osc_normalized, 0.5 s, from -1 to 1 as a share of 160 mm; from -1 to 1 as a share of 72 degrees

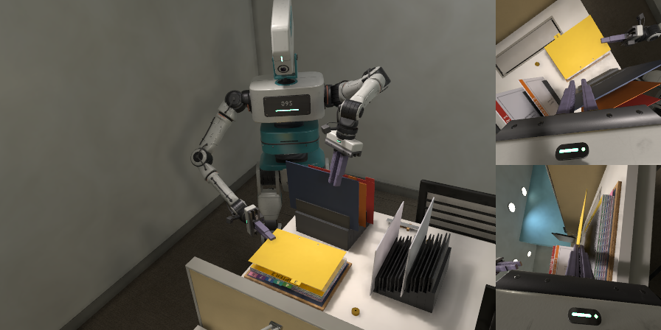R 593 -70 826, 80 60 0, 0 0 -100, 0. L 610 172 1095, 13 -22 -97, -80 -60 3, 16. Base. Camera 1846 83 1891, -86 -14 -50, -11 99 -11

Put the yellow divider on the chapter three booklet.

[-0.035, 0.018, -0.062, 0.000, 0.000, 0.000, 1.00, 0.070, 0.642, 0.095, -0.093, -0.022, 0.126, 0.82, 0.000, 0.000, 0.000]
